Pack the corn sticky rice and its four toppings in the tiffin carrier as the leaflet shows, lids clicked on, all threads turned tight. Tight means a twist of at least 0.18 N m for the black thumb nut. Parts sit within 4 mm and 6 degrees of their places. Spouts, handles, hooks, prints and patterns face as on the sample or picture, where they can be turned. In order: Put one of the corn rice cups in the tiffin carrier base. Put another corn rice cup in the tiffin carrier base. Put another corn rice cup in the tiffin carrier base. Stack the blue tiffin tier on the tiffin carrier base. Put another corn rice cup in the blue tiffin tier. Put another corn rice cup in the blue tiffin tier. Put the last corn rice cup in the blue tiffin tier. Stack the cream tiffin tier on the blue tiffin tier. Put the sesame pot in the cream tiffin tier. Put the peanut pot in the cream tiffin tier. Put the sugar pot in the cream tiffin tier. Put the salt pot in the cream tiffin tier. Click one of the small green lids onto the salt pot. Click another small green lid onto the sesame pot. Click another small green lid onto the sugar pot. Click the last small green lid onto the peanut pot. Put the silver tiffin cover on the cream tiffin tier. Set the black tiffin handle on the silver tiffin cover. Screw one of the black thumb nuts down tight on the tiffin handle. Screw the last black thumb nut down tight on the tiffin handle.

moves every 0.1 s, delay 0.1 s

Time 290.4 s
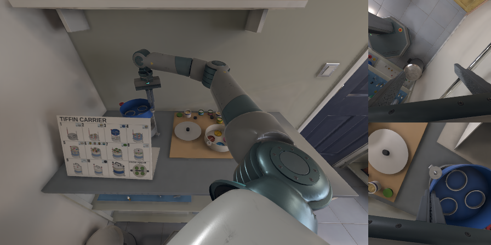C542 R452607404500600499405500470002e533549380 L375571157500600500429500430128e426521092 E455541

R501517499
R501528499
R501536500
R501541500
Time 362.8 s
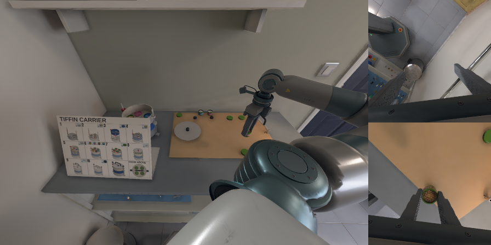C542 R575613359501600500580499561039e641555303 L374571158500600500429500430128e425521092 E455541

R433486525e464497576
R433486525e458497574
R432486524500500501500e454498571
R431486523e449499568
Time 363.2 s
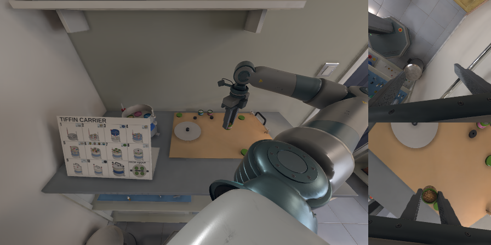C542 R553609367501600500580499561039e630554329 L374571158500600500429500430128e425521092 E455541

R431485521
R431485519
R431485518
R431486516
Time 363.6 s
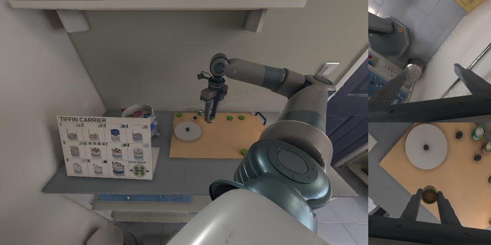C542 R530604375500600500579500561039e613553351 L374571158500600500429500430128e425521092 E455541

R430486514
R430485513
R430485511
R429485509e430492531
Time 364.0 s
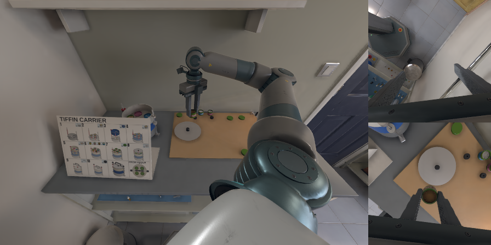C542 R507599380500600499579500561039e591553367 L374571158500600500429500430128e425521092 E455541

R429485507
R429485506
R430485506
R429486505e431483512
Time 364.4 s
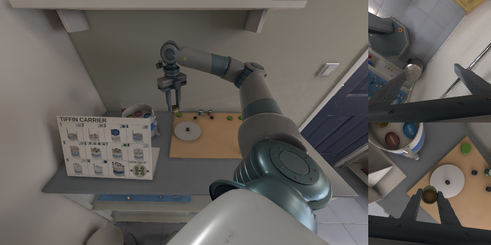C542 R484595383501600499580500561039e568550377 L374571158500600500429500430128e425521092 E455541

R430486505e431479508
R430485505e430479504
R430485505501499501500e430482500
R431492505
